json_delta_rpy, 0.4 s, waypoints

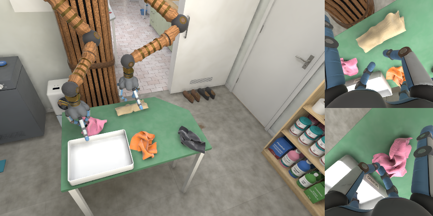R 530 -126 924, 0 0 -100, -17 99 0, 0, tips 0 -8 179, 136 0 166, 0 7 179, -138 0 164. L 441 200 999, 0 0 -100, -34 94 0, 40, tips 0 30 179, 146 0 158, 0 -30 179, -140 0 163. Base. Camera 1378 15 1860, -64 30 -70, 34 94 9

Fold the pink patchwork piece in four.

{"right": {"position": {"x": 0.0, "y": -0.1, "z": -0.1}, "rotation": {"roll": -0.1, "pitch": 0.1, "yaw": -2.5}, "grip": 0.15, "thumb": {"thumb_x": 0.0, "thumb_y": -25.1, "thumb_z": 1.2}, "index": {"index_x": 1.9, "index_y": 0.0, "index_z": -1.6}, "middle": {"middle_x": 0.0, "middle_y": 25.3, "middle_z": 1.4}, "ring": {"ring_x": -6.6, "ring_y": 0.1, "ring_z": -5.2}}, "left": {"position": {"x": -0.1, "y": 0.1, "z": -0.1}, "thumb": {"thumb_x": 0.0, "thumb_y": 0.1, "thumb_z": 0.0}, "index": {"index_x": -1.8, "index_y": 0.0, "index_z": 1.2}, "middle": {"middle_x": 0.0, "middle_y": 0.5, "middle_z": -0.1}, "ring": {"ring_x": -5.6, "ring_y": 0.0, "ring_z": -5.6}}}
